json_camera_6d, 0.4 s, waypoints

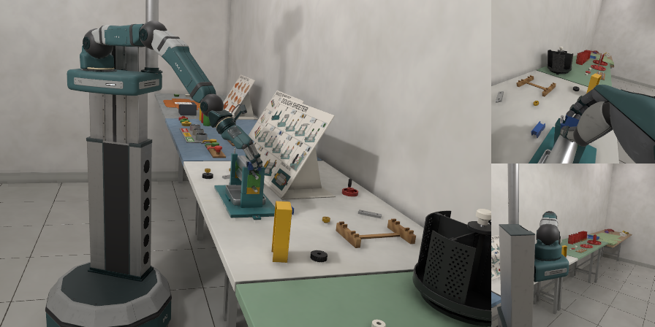R 33 -1 1459, 47 81 34, 28 22 -93, 18, tips 16 30 124, 21 63 125, 4 63 125. Base. Camera 1389, 6 -96 -26
{"arm": {"position": [0.033, -0.001, 1.459], "rotation": [0.836, -0.535, 0.124, 0.282, 0.224, -0.933], "gripper": 0.018, "thumb": [0.016, 0.030, 0.124], "index": [0.021, 0.063, 0.125], "middle": [0.004, 0.063, 0.125]}, "base": [0.000, 0.000, 0.000]}

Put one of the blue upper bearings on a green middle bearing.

{"arm": {"position": [0.034, 0.004, 1.460], "rotation": [0.836, -0.534, 0.127, 0.284, 0.223, -0.932], "gripper": 0.003, "thumb": [0.016, 0.045, 0.119], "index": [0.021, 0.053, 0.122], "middle": [0.004, 0.058, 0.123]}, "base": [0.000, 0.000, -0.001]}
